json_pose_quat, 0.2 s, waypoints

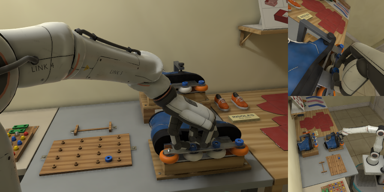R 506 -245 91, 1 -1 -100, 22 -98 1, 6, tips 20 48 154, 25 87 155, 9 64 89, -14 60 80, -31 59 73. Base. Camera -110 -239 516, 90 20 -38, 19 -98 -5
{"arm": {"position": [0.506, -0.245, 0.091], "rotation": [0.003, 0.994, 0.110, 0.003], "gripper": 0.006, "thumb": [0.020, 0.048, 0.154], "index": [0.025, 0.087, 0.155], "middle": [0.009, 0.064, 0.089], "ring": [-0.014, 0.060, 0.080], "little": [-0.031, 0.059, 0.073]}, "base": [0.000, 0.000, 0.000]}

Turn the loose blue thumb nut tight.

{"arm": {"position": [0.504, -0.244, 0.090], "rotation": [0.000, 0.996, 0.084, 0.004], "gripper": 0.000, "thumb": [0.027, 0.067, 0.145], "index": [0.028, 0.071, 0.148], "middle": [0.009, 0.064, 0.088], "ring": [-0.015, 0.061, 0.079], "little": [-0.030, 0.059, 0.073]}}
